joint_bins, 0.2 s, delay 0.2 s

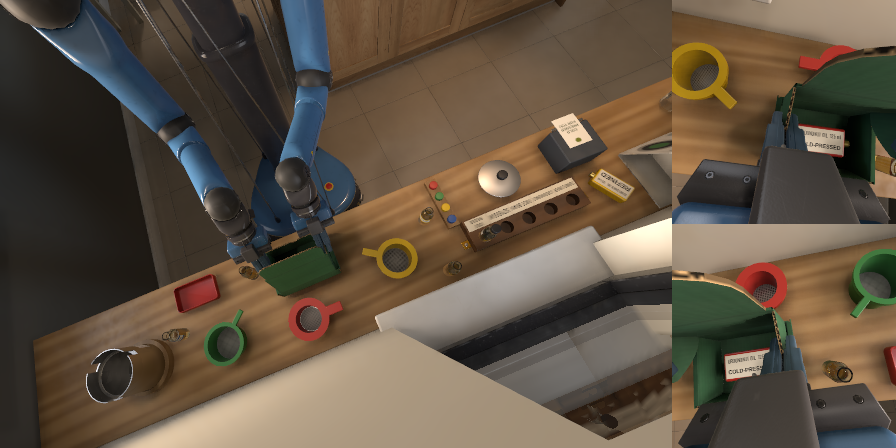R joints -15 -1 110 -9 -72 14, 546 -123 948, 61 1 -79, 2 -100 0, 7. L joints -28 3 105 -17 -74 27, 544 43 948, 61 0 -79, -1 -100 0, 7. Torso joints 758. Base. Camera 747 79 1741, -30 2 -95, 37 92 -10

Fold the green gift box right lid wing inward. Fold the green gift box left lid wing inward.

121 112 123 103 170 155 0 119 115 122 98 160 158 0 128 128 128 128
